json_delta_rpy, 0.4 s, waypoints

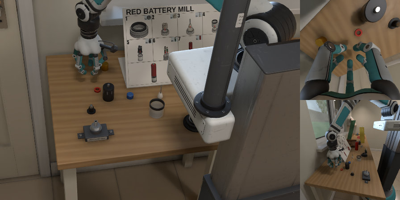R 567 346 75, 0 0 -100, 4 100 0, 38, tips 0 -27 147, 25 -8 147, 16 21 147, -16 21 147, -26 -8 147. Base. Camera -730 631 1149, 68 -28 -68, -32 -95 8

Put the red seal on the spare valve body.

{"arm": {"position": {"x": -24.5, "y": -2.4, "z": -0.3}, "rotation": {"roll": -0.1, "pitch": 0.0, "yaw": -22.0}, "thumb": {"thumb_x": 0.0, "thumb_y": 0.3, "thumb_z": -0.1}, "index": {"index_x": 0.2, "index_y": 0.1, "index_z": -0.4}, "middle": {"middle_x": -0.4, "middle_y": 0.0, "middle_z": 0.0}, "ring": {"ring_x": 0.4, "ring_y": 0.0, "ring_z": 0.0}, "little": {"little_x": 0.5, "little_y": -0.4, "little_z": 0.0}}, "base": {"forward": -0.2, "left": -0.2, "turn_left": 0.0}}
